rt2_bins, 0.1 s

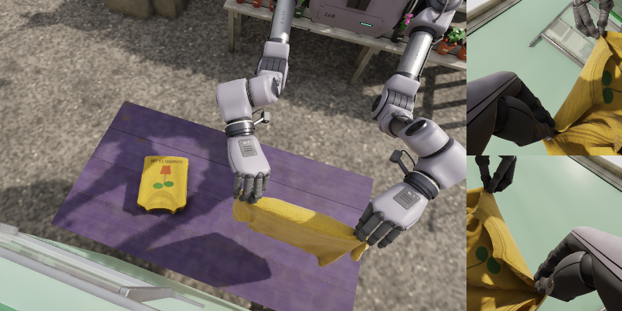R 777 -118 493, 58 14 -80, 59 61 53, 0, tips 14 42 125, 21 53 126, 5 54 125, -11 47 121, -28 48 109. L 776 131 493, 58 -14 -80, -59 61 -53, 0, tips 12 -40 125, 21 -50 126, 5 -53 125, -11 -47 121, -28 -49 109. Base. Camera 974 -103 1138, -39 -13 -91, -33 94 1

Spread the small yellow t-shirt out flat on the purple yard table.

0 136 128 126 130 121 126 254 128 128 128 128 128 128 128 128 128 128 128 128 128 128 128 136 128 125 127 121 130 254 128 128 128 128 128 128 128 128 128 128 128 128 128 128 128 128 128 128
